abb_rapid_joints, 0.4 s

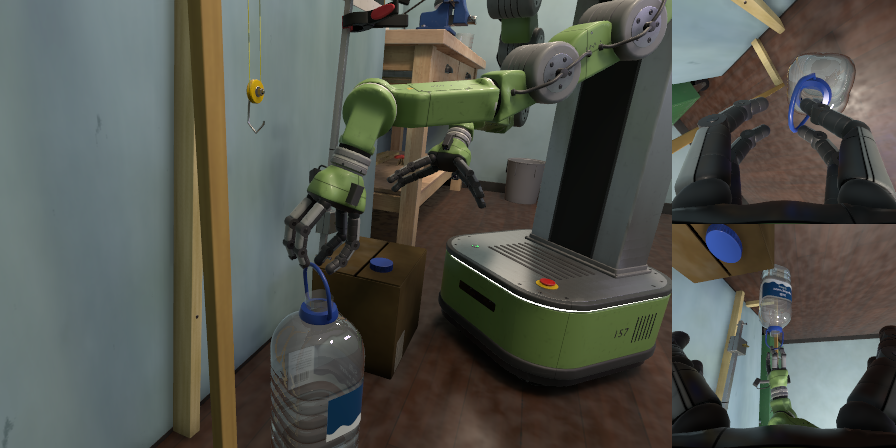R joints -31 -47 39 103 19 -57 -80, 401 9 443, 59 42 -69, -57 82 0, 126, tips 18 -101 127, 18 102 129, -18 102 129, -18 -102 129. L joints -4 37 13 34 14 -74 38, 728 178 399, 37 8 -93, -91 -18 -38, 34, tips 18 25 147, 18 -25 147, -18 -25 147, -18 25 147. Torso joints 324. Camera 922 765 657, -35 -89 -31, -94 35 4
T_ROB_R: MoveAbsJ [-30.7,-46.6,39.1,102.9,19.4,-57.3,-80.2], vmax, fine, tool0;
T_ROB_R: g_MoveTo 126.1;
T_ROB_R: Set_thumb [18.4,-101.1,127.0];
T_ROB_R: Set_index [18.4,102.1,128.8];
T_ROB_R: Set_middle [-18.4,102.2,128.8];
T_ROB_R: Set_ring [-18.4,-102.2,128.8];
T_ROB_L: MoveAbsJ [-4.0,37.5,13.2,33.8,14.2,-74.2,37.9], vmax, fine, tool0;
T_ROB_L: g_MoveTo 34.2;
T_ROB_L: Set_thumb [18.4,24.8,146.5];
T_ROB_L: Set_index [18.4,-25.4,146.7];
T_ROB_L: Set_middle [-18.4,-24.7,146.7];
T_ROB_L: Set_ring [-18.4,25.4,146.9];
Set_torso [324.4];

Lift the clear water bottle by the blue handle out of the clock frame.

T_ROB_R: Set_thumb [18.4,-101.5,126.7];
T_ROB_R: Set_index [18.4,102.4,128.5];
T_ROB_R: Set_middle [-18.4,102.5,128.5];
T_ROB_R: Set_ring [-18.4,-102.5,128.5];
T_ROB_L: MoveAbsJ [-3.9,39.3,10.2,31.6,12.6,-70.0,36.8], vmax, fine, tool0;
T_ROB_L: g_MoveTo 34.6;
T_ROB_L: Set_thumb [18.4,24.7,146.5];
T_ROB_L: Set_index [18.4,-26.3,146.4];
T_ROB_L: Set_middle [-18.4,-24.5,146.8];
T_ROB_L: Set_ring [-18.4,25.9,146.9];
